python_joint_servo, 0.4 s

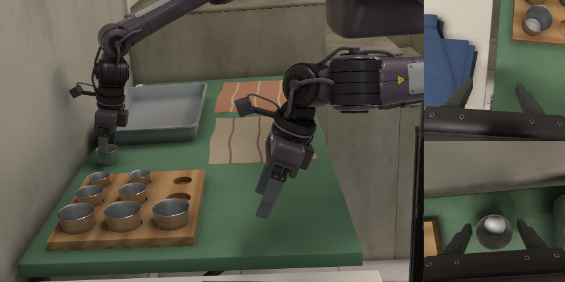R joints 71 11 -100 31 -56 -3 111, 668 -189 32, 21 0 -98, 1 -100 0, 80. L joints -47 -2 24 143 -55 -63 41, 279 264 113, 39 0 -92, 0 -100 0, 75. Torso joints 838. Base. Camera 272 1133 556, 9 -93 -36, -99 -7 -8
right.servo_j([1.246, 0.200, -1.743, 0.538, -0.974, -0.048, 1.935])
right.gripper.move(0.080)
left.servo_j([-0.822, -0.041, 0.422, 2.487, -0.960, -1.102, 0.721])
left.gripper.move(0.075)
torso.move(0.838)
base.move(0.000, 0.000, 0.000)

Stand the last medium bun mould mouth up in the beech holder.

right.servo_j([1.245, 0.211, -1.739, 0.554, -0.970, -0.053, 1.938])
right.gripper.move(0.074)
